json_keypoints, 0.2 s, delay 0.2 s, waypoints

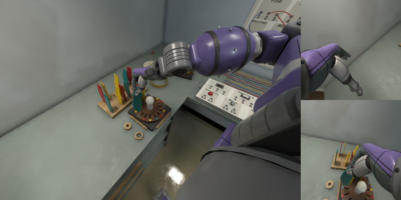R 402 -221 222, 9 33 -94, 99 -10 6, 0, tips 15 40 124, 17 53 125, 7 45 63, -10 43 56. L 448 271 412, 0 0 -100, -100 0 0, 96, tips 15 12 123, 21 -106 124, 4 -106 125, -13 -107 122. Base. Head -41 49. Camera 113 -51 557, 49 -42 -76, -65 -76 0
{"right": {"points": [391.7, -260.5, 334.3, 392.3, -219.6, 221.0, 412.2, -221.7, 222.1], "thumb": [15.3, 40.2, 124.0], "index": [16.8, 52.9, 125.3], "middle": [6.7, 44.6, 62.6], "ring": [-10.1, 43.2, 55.9]}, "left": {"points": [447.7, 270.6, 531.9, 389.9, 270.6, 411.8, 505.9, 270.5, 411.9], "thumb": [15.1, 12.0, 123.1], "index": [21.1, -105.7, 124.2], "middle": [4.0, -106.2, 125.3], "ring": [-12.5, -106.9, 121.5]}, "base": [0.0, 0.0, 0.000], "head": [-0.711, 0.863]}

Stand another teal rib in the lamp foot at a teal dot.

{"right": {"points": [391.4, -270.4, 324.0, 392.4, -229.9, 210.6, 412.3, -232.1, 211.8], "thumb": [18.9, 61.2, 114.9], "index": [21.0, 31.3, 114.6], "middle": [6.7, 44.6, 62.5], "ring": [-10.1, 42.3, 55.9]}, "left": {"points": [448.2, 270.5, 531.5, 390.1, 270.6, 411.5, 506.1, 270.6, 411.5]}, "base": [0.1, -0.2, 0.000]}
